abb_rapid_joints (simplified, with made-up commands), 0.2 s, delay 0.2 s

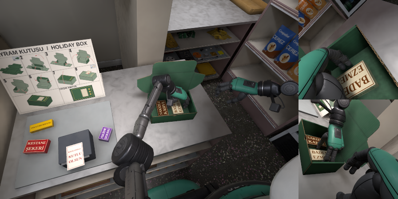R joints 26 99 -41 125 115 -18 -34, 428 -263 163, 21 20 -96, 71 64 29, 46, tips 15 17 124, 24 77 126, 6 77 125, -10 40 66, -21 39 60. L joints 57 -2 -51 51 70 -73 -65, 516 -100 27, 0 0 -100, 14 99 0, 73, tips 15 -3 124, 24 -90 125, 6 -90 126, -10 -40 66, -22 -40 59. Torso joints 284. Base. Camera 148 205 696, 54 -21 -81, -29 -95 5
T_ROB_R: MoveAbsJ [26.3,99.1,-41.2,125.3,115.0,-18.0,-34.1], v10, fine, tool0;
T_ROB_R: g_MoveTo 45.6;
T_ROB_R: Set_thumb [15.1,16.5,124.4];
T_ROB_R: Set_index [23.6,77.3,125.8];
T_ROB_R: Set_middle [6.2,76.9,125.4];
T_ROB_R: Set_ring [-9.7,39.9,65.6];
T_ROB_R: Set_little [-21.5,38.9,59.8];
T_ROB_L: MoveAbsJ [57.2,-1.6,-50.7,50.6,70.3,-73.0,-64.8], v10, fine, tool0;
T_ROB_L: g_MoveTo 72.7;
T_ROB_L: Set_thumb [15.1,-2.7,124.4];
T_ROB_L: Set_index [24.2,-90.3,125.5];
T_ROB_L: Set_middle [6.5,-90.4,125.6];
T_ROB_L: Set_ring [-9.9,-40.4,66.0];
T_ROB_L: Set_little [-21.8,-39.5,58.7];
Set_torso [283.9];
Set_base [0.0,0.0,0.0];

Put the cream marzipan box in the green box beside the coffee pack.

T_ROB_R: MoveAbsJ [26.1,99.0,-41.0,125.4,114.5,-18.0,-33.6], v10, fine, tool0;
T_ROB_R: g_MoveTo 45.7;
T_ROB_R: Set_thumb [15.2,16.4,124.4];
T_ROB_R: Set_index [23.4,76.8,125.9];
T_ROB_R: Set_middle [6.3,76.8,125.4];
T_ROB_R: Set_ring [-9.7,40.7,64.9];
T_ROB_R: Set_little [-21.3,38.9,59.8];
T_ROB_L: MoveAbsJ [59.3,4.6,-49.4,65.0,71.5,-79.4,-53.9], v300, fine, tool0;
T_ROB_L: g_MoveTo 74.0;
T_ROB_L: Set_thumb [15.2,-2.3,124.3];
T_ROB_L: Set_index [24.2,-90.5,125.5];
T_ROB_L: Set_middle [6.5,-90.6,124.8];
T_ROB_L: Set_ring [-9.9,-40.7,65.3];
T_ROB_L: Set_little [-21.7,-39.6,58.6];
